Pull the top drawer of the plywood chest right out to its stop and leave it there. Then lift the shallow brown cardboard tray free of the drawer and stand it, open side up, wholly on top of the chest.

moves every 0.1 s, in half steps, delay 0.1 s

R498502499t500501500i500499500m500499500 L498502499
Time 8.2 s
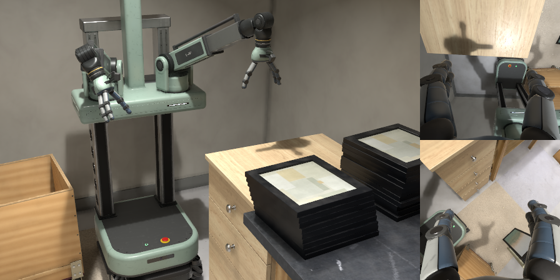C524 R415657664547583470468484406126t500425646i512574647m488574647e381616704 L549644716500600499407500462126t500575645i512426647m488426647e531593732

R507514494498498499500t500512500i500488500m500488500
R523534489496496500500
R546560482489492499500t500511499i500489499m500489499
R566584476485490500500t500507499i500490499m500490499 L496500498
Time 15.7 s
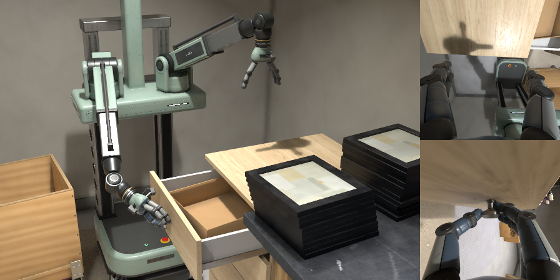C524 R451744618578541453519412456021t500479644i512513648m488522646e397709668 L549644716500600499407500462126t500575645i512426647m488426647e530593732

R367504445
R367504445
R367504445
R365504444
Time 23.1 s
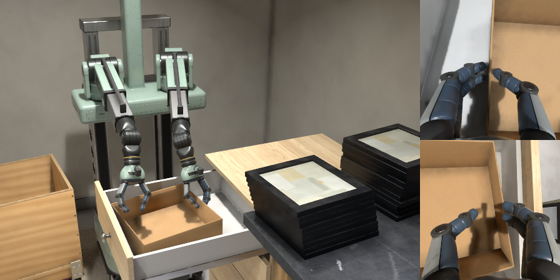C524 R431726617507584446411481459042t500470646i512529647m488529647e416671672 L488739645527585455414500448011t500513645i512485646m488485646e467681695

Lt500496500i500504500m500504500
Lt500496500i500499500m500499500
Lt500496500
L500500500t500498499i500502500m500502500
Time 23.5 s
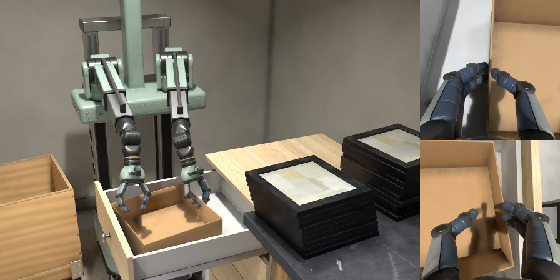C524 R431726617507584446411481459042t500470646i512529647m488529647e416671672 L488739645527585455414500448004t500509645i512488646m488488646e467681695

L513502506t500491495i500509497m500509497
L530502512t500482489i500517493m500517493
L541502517t500476484i500520490m500520490
L544500518
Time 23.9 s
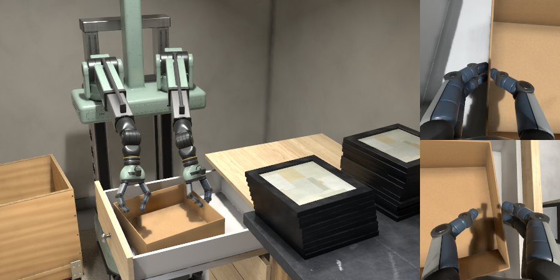C524 R431726617507584446411481459042t500470646i512529647m488529647e416671672 L491739646527585456414500448000t500506644i512491646m488491646e468681696

L532500513t500477486m500519491
L516500508
hold
hold
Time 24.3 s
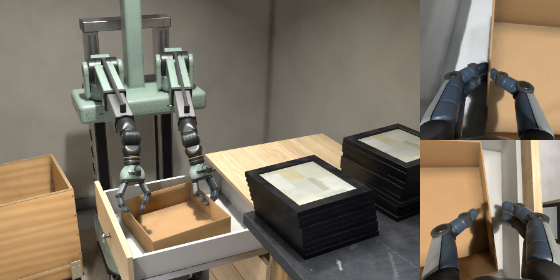C524 R431726617507584446411481459042t500470646i512529647m488529647e416671672 L496739648527585455414500448000t500506643i512491645m488491645e473681698

hold
R497514496500502500500t500505500i500495500m500495500
R497526492500504500500
R500542485500506500500t500505500i500495500m500495500
R505548480t500505500i500495500m500495500
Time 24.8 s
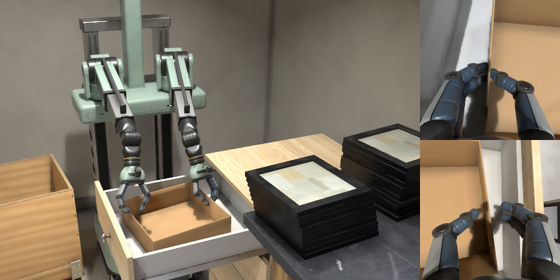C524 R431728616506584446410481460036t500473646i512526647m488526647e416672671 L496739648527585456414500448000t500506643i512491645m488491645e473681698

R507552479t500505500i500495500m500495500
R507550479t500505500i500495500m500495500
R507542481t500505500i500495500m500495500
R505532485t500505500i500495500m500495500
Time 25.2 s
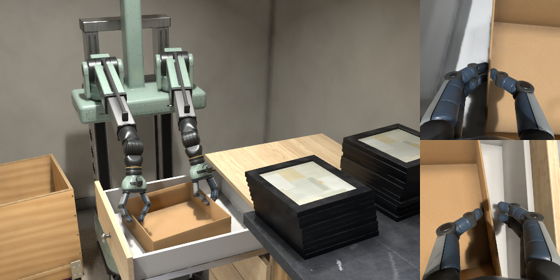C524 R432735613505584446410481462025t500479645i512520647m488521647e418679668 L496739648527585456414500448000t500506643i512491645m488491645e473681698

R504520491t500505500i500495500m500495500
Rt500505500i500495500m500495500
Rt500505500i500495500m500495500
Rt500505500i500495500m500495500
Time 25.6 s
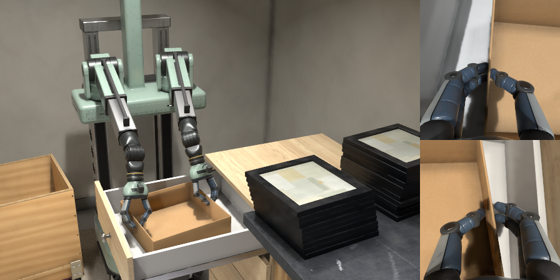C524 R433739611505584446410481462012t500485645i512514647m488515647e419682666 L496739648527585456414500448000t500506643i512491645m488491645e473681698

Rt500505500i500495500m500495500
Rt500505500i500495500m500495500
Rt500505500i500495500m500495500
Rt500500499i500499500m500494500
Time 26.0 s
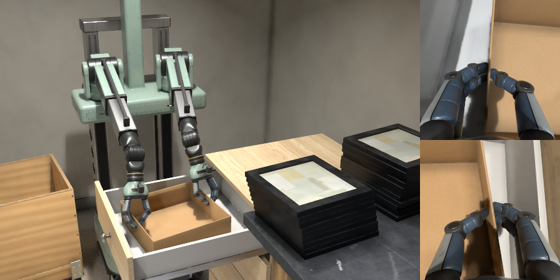C524 R433739611505584446410481462003t500490646i512510647m488510647e419682666 L496739648527585456414500448000t500506643i512491645m488491645e473681698

Rt500510495i500492496m500492496
R498500499t500520489i500484492m500485492 L498498499
R498486499t500528483i500479488m500480488 L498484499
R498464499t500526484 L498464499
R497438501i500479489m500479489 L497438501
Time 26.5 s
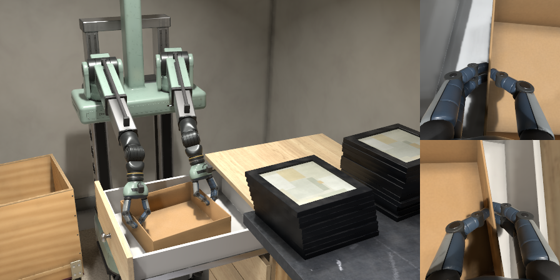C524 R433738611505584446410481462000t500493645i512508646m488508646e419680666 L496738648527585456414500448000t500506643i512491645m488491645e473679698

R497416501 L497416501
R497400501 L497398501
R497390501 L497388501
R496384498 L498384499
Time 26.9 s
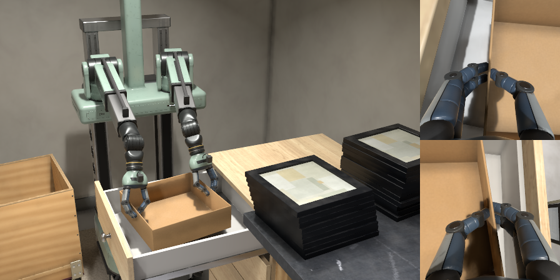C524 R433724611505584446410481462000t500493644i512508646m488507646e419667666 L496724648527585455414500448000t500506643i512491645m488491645e473666699

R496382498 L498382499t500478487i500519491m500520490
R496382498 L498382499
R497386501 L497384501
R497402501 L497400501
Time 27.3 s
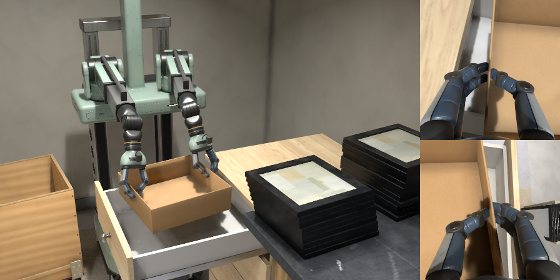C524 R433707611505584446410481462000t500493644i512508646m488507646e418655667 L496707648527585455414500448000t500506644i512491645m488491645e473654699

R497422501 L497422501
R498454499 L498454499
L498478499
hold
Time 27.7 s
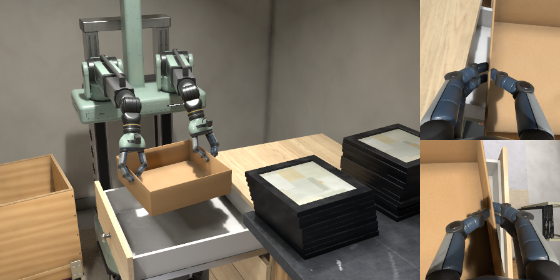C524 R433692611505584446410481462000t500493644i512508646m488507646e418643667 L496692648527585456414500448000t500506644i512491645m488491645e473641699

R498500499
hold
hold
R516502512500502500500 L518502508
R539502525 L542502519500502500500
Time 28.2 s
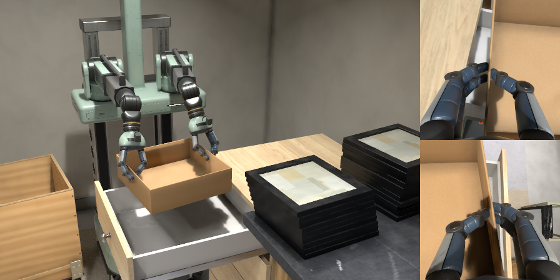C524 R433692611505584446410481462000t500493644i512508646m488507646e418642667 L496692648527585455414500448000t500506644i512491645m488491645e473641699

R570500544500504500500 L575500537500504500500
R591500556500504500500 L595500547
R605500564500506500500 L610500553500504500500
R608500566 L615500556500504500500
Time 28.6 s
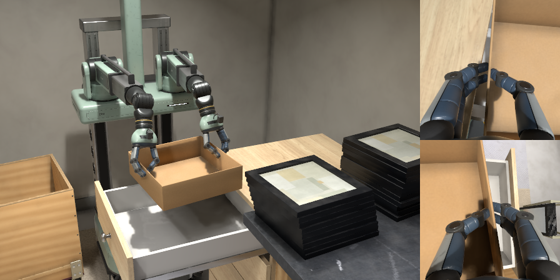C524 R444692618504584446409481463000t500493644i512508646m488507646e427642672 L508692654526585455414500450000t500506644i512491645m488491645e481641703

R610502567502506501500 L617500557500506500500
R612500568 L617500557
R612502568500506500500 L617500557500504500500
R612500568 L617500557500504500500
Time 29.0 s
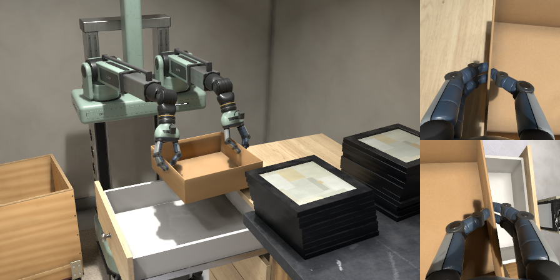C524 R463692629502584446408480466000t500493644i512508646m488507646e443642681 L528692663525585454412500452000t500506644i512491645m488491645e498641712

R610502567501506498500 L617500557500506500500
R610500567 L617500557
R610500567501506498500 L615500556501504498500
R610500567500504500500 L616498554501504498500
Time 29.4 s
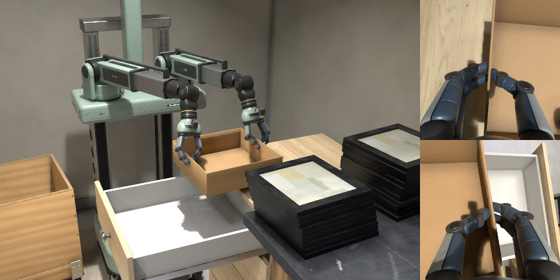C524 R484691642501584446407481469000t500493644i512508646m488507646e463641692 L550692674523586454411500455000t500506644i512492645m488491645e518641721

R612502568500504500500 L616498554501506498500
R612502568500504500500 L618500555
R612502568500506500500 L617500557500504500500
R610502567 L615502556500504500500
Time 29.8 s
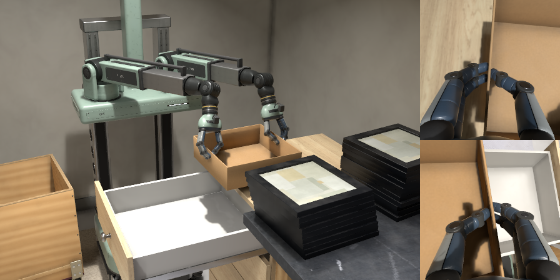C524 R500691652499584446406481471000t500493644i512508646m488507646e476641698 L567691681522586453409500457000t500506644i512491645m488491645e531640726

R603506563500504500500 L608506552500504500500
R595514557501504498500 L599514548500504500500
R579528548 L583528541
R563540536 L564540534
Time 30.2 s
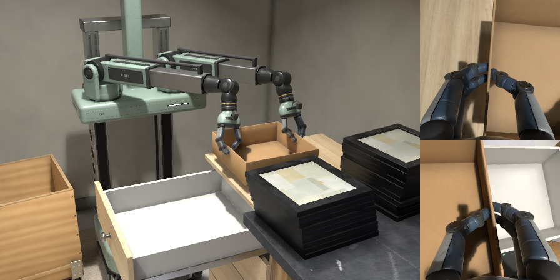C524 R517693662498584446405481474000t500493644i512508646m488507646e492642706 L584693690521586453408500460000t500506644i512492645m488491645e548641733

R538546522t500524486m500478488 L539544520
R519542511 L519540511
R505528504500500500500 L505526504
hold
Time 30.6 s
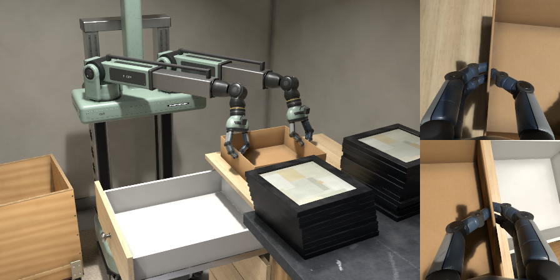C524 R524699666498584446405481474000t500493644i512508646m488507646e500648710 L591699694521585452408500460000t500506644i512492645m488491645e556647737

hold
R498508499
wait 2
R498506499t500513494i500489495m500488495 Lt500489495i500510496m500510496
Rt500499500i500499500m500499500 L498504499t500500501i500501500m500501500
R498504499t500498500i500502500m500502500 Lt500502500i500498500m500498500
R498502499t500496500i500504500m500504500 L498502499t500504500i500496500m500496500
Rt500490500i500510499m500511499 L498500499t500512500i500489500m500489500
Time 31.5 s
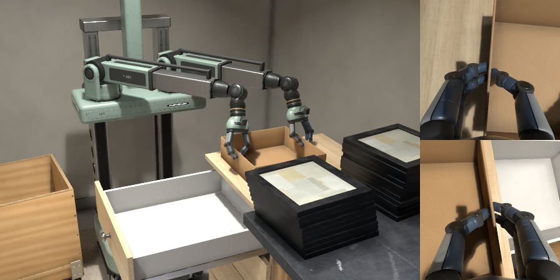C524 R524699666498584446405481474001t500491645i512509647m488509647e501648710 L591699694521585452408500460001t500508645i512490646m488490646e556647737

R497496501t500475500i500524499m500520499 L497494501t500525500i500478500m500478500
R493478510t500479501i500520500m500520500 L493478510t500522501i500482501m500482501
R488458521t500487500i500513500m500513500 L488458521t500513501
R483430536 L482430538t500504500
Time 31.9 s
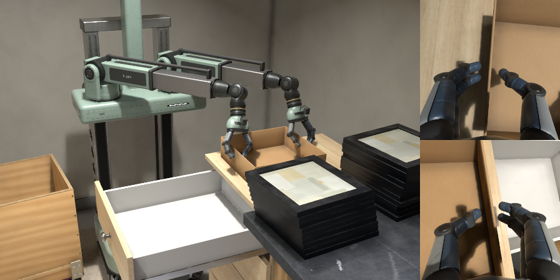C524 R524699666497584446405481474037t500472645i512527646m488525646e501647711 L591699694521586453408500460038t500528645i512474646m488473646e556646737

R476408551m500502500 L476410551m500499500
R471396562 L470396563
R469392567 L469392567
R474406561 L471406562
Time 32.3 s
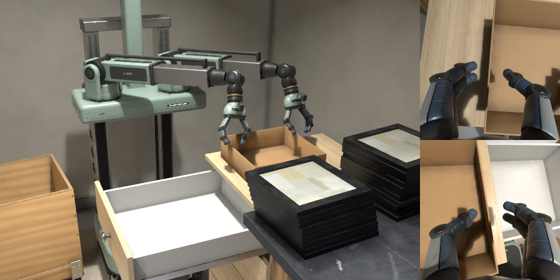C524 R520683675498584446405481474045t500468645i512531646m488531646e496632720 L588683703521585453408500460046t500532645i512470647m488469647e551631747

R478426547 L478426547500502500500
R487456527 L486456529
R492478512
R496494503 L496494503
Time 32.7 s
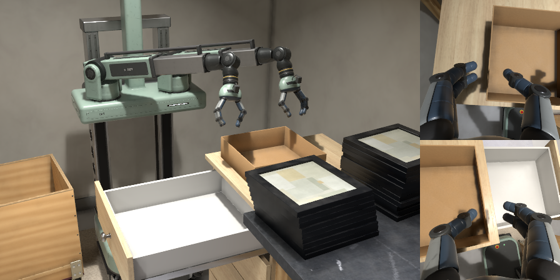C524 R517671683498584446405481474045t500468645i512531646m488531646e493624725 L584672711521585452408500460046t500532645i512470647m488469647e548623752

hold
hold
hold
hold
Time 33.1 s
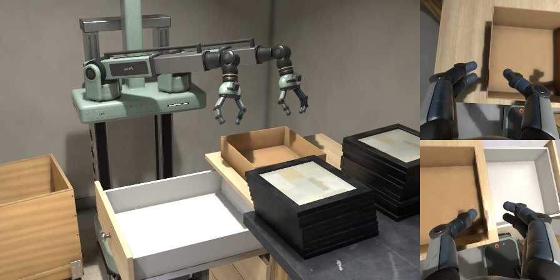C524 R517671683498584446405481474045t500468645i512531646m488531646e493624725 L584671711521585452408500460046t500532645i512470647m488469647e548623752

hold
hold
hold
hold
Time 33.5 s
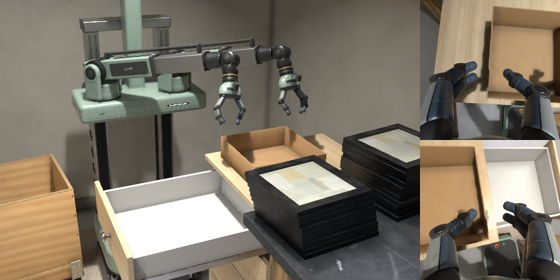C524 R517671683497584446405481474045t500468645i512531646m488531646e493624725 L584671711520585452408500461046t500532645i512470647m488469647e548623752

hold
hold
hold
hold
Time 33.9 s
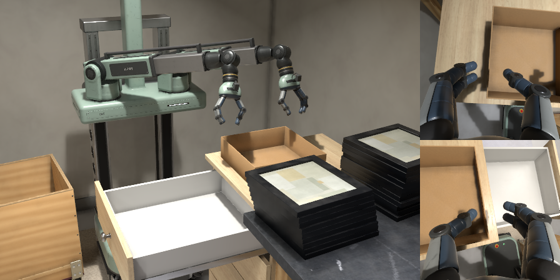C524 R517671683497584446405481474045t500468645i512531646m488531646e493624725 L584671711520585452408500461046t500532645i512470647m488469647e548623752

done
